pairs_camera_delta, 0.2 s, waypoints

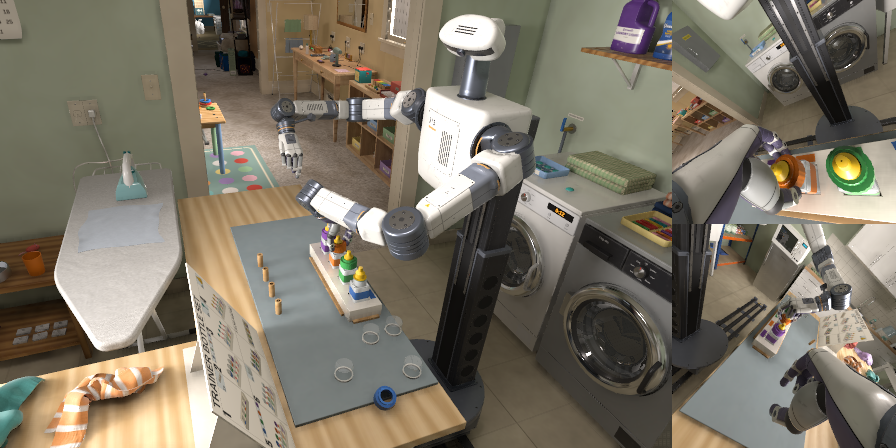R -145 -186 1584, -4 87 50, 35 48 -80, 16, tips 15 25 124, 15 69 126, 6 43 74, -10 40 66, -22 39 59. L 10 62 1373, -4 86 50, -71 33 -63, 42, tips 16 -17 124, 23 -73 125, 6 -74 125, -10 -41 57, -21 -41 52. Base. Camera 866, 4 -86 -50

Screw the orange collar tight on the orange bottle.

R: position x=+0 y=+0 z=+0 rotation rx=-0.1 ry=+0.0 rz=+0.0 grip=-1 thumb thumb_x=+0 thumb_y=+0 thumb_z=+0 index index_x=+0 index_y=+0 index_z=+0 middle middle_x=+0 middle_y=+0 middle_z=+0 ring ring_x=+0 ring_y=+0 ring_z=+0 little little_x=+0 little_y=+0 little_z=-1 | L: position x=-1 y=+1 z=+1 rotation rx=-1.3 ry=+25.3 rz=+14.2 grip=-14 thumb thumb_x=-1 thumb_y=-18 thumb_z=-3 index index_x=-1 index_y=+8 index_z=-2 middle middle_x=+0 middle_y=+10 middle_z=-3 ring ring_x=+0 ring_y=-1 ring_z=-1 little little_x=+0 little_y=-1 little_z=-1
